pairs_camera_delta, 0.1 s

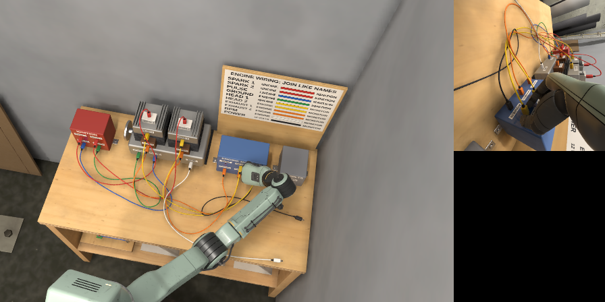R 117 83 1795, 18 -21 96, -98 -8 16, 10, tips 21 36 148, 20 78 150, 8 53 81, -13 50 74. Base. Camera 1746, 6 -44 -90

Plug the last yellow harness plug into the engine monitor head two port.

position x=+0 y=+0 z=-1 rotation rx=-0.1 ry=-0.1 rz=+0.0 grip=+2 thumb thumb_x=-3 thumb_y=-3 thumb_z=+1 index index_x=+0 index_y=-1 index_z=+0 middle middle_x=+0 middle_y=-3 middle_z=+5 ring ring_x=+0 ring_y=-1 ring_z=+5 | base forward=+0 left=+0 turn_left=+0.0
